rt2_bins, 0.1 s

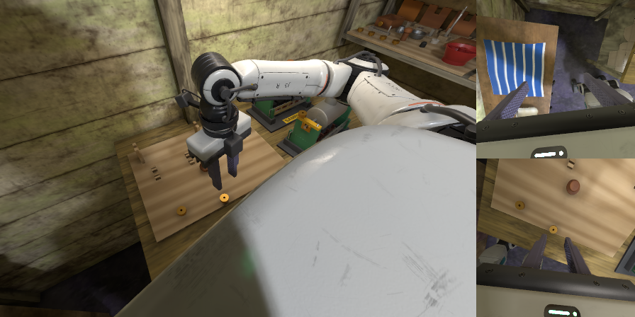R 341 -233 119, 0 0 -100, 1 -100 0, 42. L 466 398 295, 0 0 -100, 0 -100 0, 128. Base. Head -46 50. Camera 123 -55 527, 45 -46 -77, -72 -70 0

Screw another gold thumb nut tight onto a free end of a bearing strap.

0 128 129 114 128 128 134 172 128 128 128 128 128 128 0 128 128 128 128 128
